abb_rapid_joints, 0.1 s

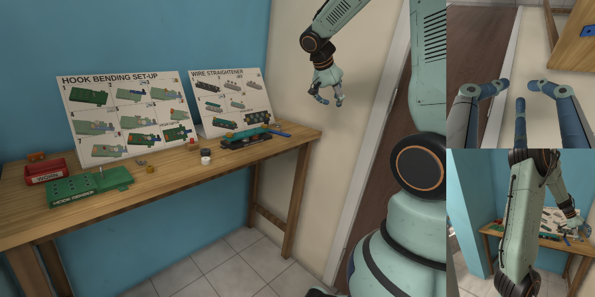R joints 36 1 112 -36 54 26, 264 -360 194, -19 -56 -81, 78 -58 21, 33, tips 0 -30 145, 19 11 144, -19 11 144. Torso joints 200. Base. Camera 27 538 364, 59 -70 -41, -76 -65 2
MoveAbsJ [35.8,1.0,112.1,-36.3,53.8,26.3], vmax, fine, tool0;
g_MoveTo 33.4;
Set_thumb [0.0,-29.9,145.2];
Set_index [19.0,11.0,144.2];
Set_middle [-19.3,11.0,144.2];
Set_torso [200.0];
Set_base [0.0,0.0,0.0];

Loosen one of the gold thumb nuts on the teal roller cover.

MoveAbsJ [38.6,1.7,111.7,-31.2,49.4,47.5], vmax, fine, tool0;
g_MoveTo 37.2;
Set_thumb [0.0,-30.9,146.2];
Set_index [27.0,16.0,146.2];
Set_middle [-26.3,15.0,146.2];
